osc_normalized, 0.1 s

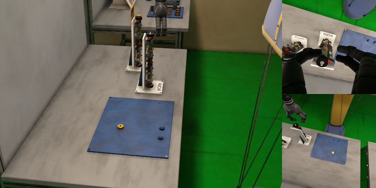R 589 -477 333, 0 0 -100, -7 100 0, 40, tips 0 -31 158, 15 31 160, -15 31 160. Base. Camera 668 1320 1022, 1 -86 -51, -100 -1 0

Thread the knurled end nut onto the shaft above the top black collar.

[0.015, 0.121, -0.069, -0.005, 0.004, 0.067, 0.48, 0.000, 0.000, 0.000, 0.000, 0.000, 0.000, 0.000, 0.000, 0.000, 0.000, 0.000, 0.000]
